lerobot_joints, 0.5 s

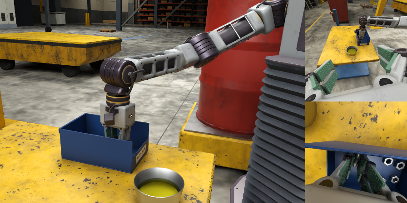R joints 61 13 -53 46 -130 87 -11, 738 -172 30, 3 1 -100, 57 -82 0, 17. L joints 3 60 7 134 -94 63 4, 505 216 324, 51 -65 -56, -65 -72 25, 112. Torso joints 144. Camera 978 461 398, -46 -83 -30, -88 47 4
{"right_j1.pos": 60.7, "right_j2.pos": 13.4, "right_j3.pos": -53.5, "right_j4.pos": 45.9, "right_j5.pos": -129.8, "right_j6.pos": 86.8, "right_j7.pos": -11.4, "right_grip.pos": 15, "left_j1.pos": 3.3, "left_j2.pos": 59.6, "left_j3.pos": 7.5, "left_j4.pos": 133.6, "left_j5.pos": -94.2, "left_j6.pos": 63.2, "left_j7.pos": 3.9, "left_grip.pos": 100, "t1.pos": 143.8}

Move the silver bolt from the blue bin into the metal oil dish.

{"right_j1.pos": 58.3, "right_j2.pos": 21.9, "right_j3.pos": -48.4, "right_j4.pos": 65.8, "right_j5.pos": -128.7, "right_j6.pos": 93.4, "right_j7.pos": -4.5, "right_grip.pos": 0, "left_j1.pos": 3.3, "left_j2.pos": 59.6, "left_j3.pos": 7.5, "left_j4.pos": 133.6, "left_j5.pos": -94.2, "left_j6.pos": 63.2, "left_j7.pos": 3.9, "left_grip.pos": 100, "t1.pos": 143.7}
